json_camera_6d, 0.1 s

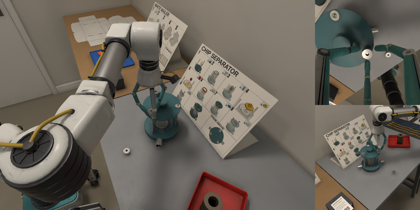R -23 23 720, 1 69 72, -74 49 -46, 40, tips 0 -26 200, 23 13 199, -22 13 199. Base. Camera 705, -1 -70 -72
{"arm": {"position": [-0.023, 0.023, 0.720], "rotation": [0.671, 0.529, -0.520, -0.742, 0.489, -0.460], "gripper": 0.040, "thumb": [0.000, -0.026, 0.200], "index": [0.023, 0.013, 0.199], "middle": [-0.022, 0.013, 0.199]}, "base": [0.000, 0.000, 0.000]}

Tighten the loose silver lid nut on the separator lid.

{"arm": {"position": [-0.023, 0.023, 0.721], "rotation": [0.673, 0.528, -0.518, -0.739, 0.491, -0.461], "gripper": 0.039, "thumb": [0.000, -0.025, 0.200], "index": [0.022, 0.013, 0.199], "middle": [-0.022, 0.013, 0.199]}, "base": [0.000, 0.000, 0.000]}
